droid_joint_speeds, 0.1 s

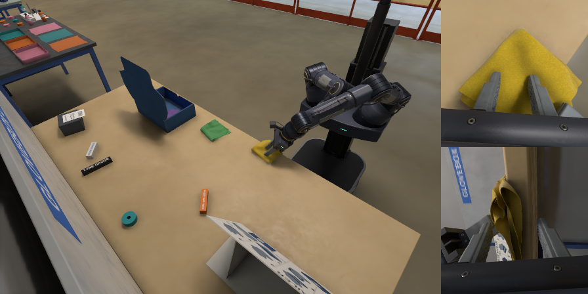R joints -45 90 -45 114 40 -86 117, 575 -147 790, 98 -9 17, 17 -1 -99, 57. L joints -21 65 8 57 -7 39 -37, 640 -144 818, 27 -49 -83, -88 -48 -1, 36. Torso joints 388. Base. Camera 1384 268 1675, -51 -50 -70, -65 76 -6

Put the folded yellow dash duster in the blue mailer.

[0.00, 0.00, 0.00, 0.00, 0.00, 0.00, 0.00, 0.48, 0.00, 0.00, 0.00, 0.00, 0.00, 0.00, 0.00, 0.68, 0.000, 0.000, 0.000, 0.00]
